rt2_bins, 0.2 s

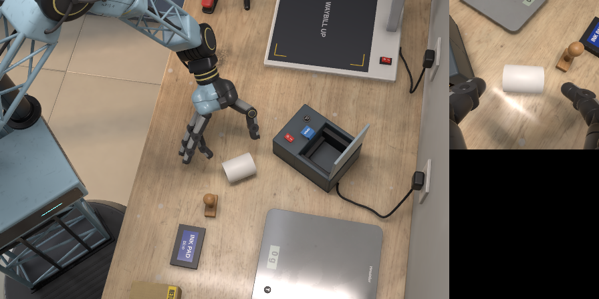R 194 600 116, 66 -14 -74, -19 -98 1, 106, tips 0 -66 176, 30 124 157, 0 63 178, -30 124 157. Camera 831 320 1582, -39 16 -91, 55 83 -9

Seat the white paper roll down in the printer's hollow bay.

0 129 128 126 128 128 128 81 128 129 128 128 128 128 128 127 128 128 128 128
